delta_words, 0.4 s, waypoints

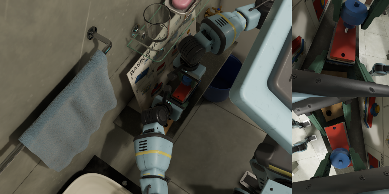R 96 1022 564, 0 100 0, -80 0 61, 44. L 61 1089 516, 45 64 62, 82 -1 -58, 63. Base. Camera 1101, -6 90 44, 100 6 0

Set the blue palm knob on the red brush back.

R left 1 down 2 near 2 ccw 1 close 10 L right 0 tipaway 0 close 10 B500500500
